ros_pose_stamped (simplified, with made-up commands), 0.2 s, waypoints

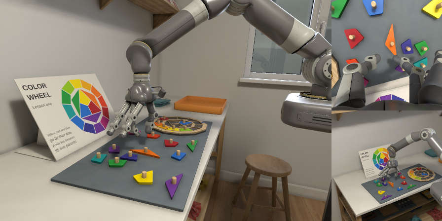R 592 338 89, -9 4 -100, 9 100 4, 32, tips 0 -29 176, 30 123 158, 0 27 178, -30 124 157. Camera 121 934 341, 52 -82 -23, -84 -54 4
pose: {position: {x: 0.5921, y: 0.3381, z: 0.0888}, orientation: {x: -0.044, y: -0.998, z: -0.020, w: 0.045}}
gripper: {position: 0.0320}
thumb: {thumb_x: 0.0000, thumb_y: -0.0287, thumb_z: 0.1762}
index: {index_x: 0.0303, index_y: 0.1234, index_z: 0.1578}
middle: {middle_x: 0.0000, middle_y: 0.0266, middle_z: 0.1782}
ring: {ring_x: -0.0303, ring_y: 0.1245, ring_z: 0.1571}

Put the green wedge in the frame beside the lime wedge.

pose: {position: {x: 0.5865, y: 0.4532, z: 0.0833}, orientation: {x: -0.094, y: -0.994, z: -0.027, w: 0.041}}
gripper: {position: 0.0309}
thumb: {thumb_x: 0.0000, thumb_y: -0.0283, thumb_z: 0.1761}
index: {index_x: 0.0303, index_y: 0.1243, index_z: 0.1564}
middle: {middle_x: 0.0000, middle_y: 0.0267, middle_z: 0.1782}
ring: {ring_x: -0.0303, ring_y: 0.1243, ring_z: 0.1575}
